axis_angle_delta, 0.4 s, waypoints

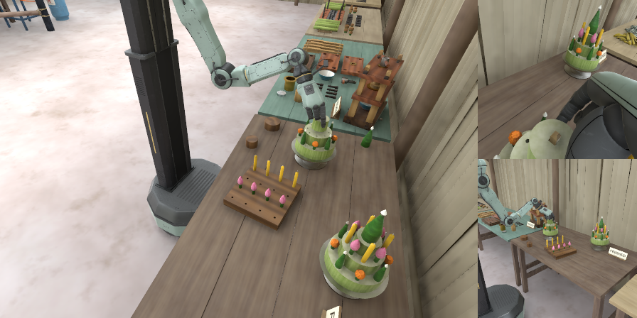R 720 25 224, 33 18 -92, 48 -88 0, 39, tips 18 16 148, 20 93 150, 8 54 76, -14 52 68. Base. Camera 864 -994 847, -34 67 -66, 88 47 2

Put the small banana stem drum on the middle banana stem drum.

position: 0.0 0.0 -1.3; rotation: -0.13 -0.99 -0.10 0.1; gripper: 2.4; thumb: 0.0 0.4 0.0; index: 0.0 -0.4 0.0; middle: 0.0 0.0 0.1; ring: 0.0 0.0 0.0
base: 0.0 0.0 0.0
